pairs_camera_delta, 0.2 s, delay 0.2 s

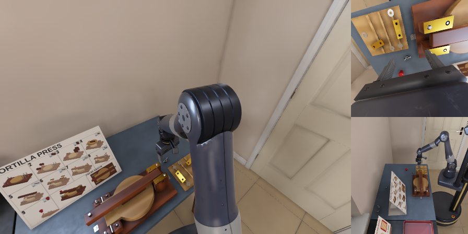R -38 202 722, -2 79 62, -74 40 -53, 82. Base. Camera 1566, 0 -79 -61

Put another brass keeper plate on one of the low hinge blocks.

position x=+80 y=+3 z=+56 rotation rx=+0.9 ry=-4.2 rz=-3.0 | base forward=+0 left=+0 turn_left=+0.0
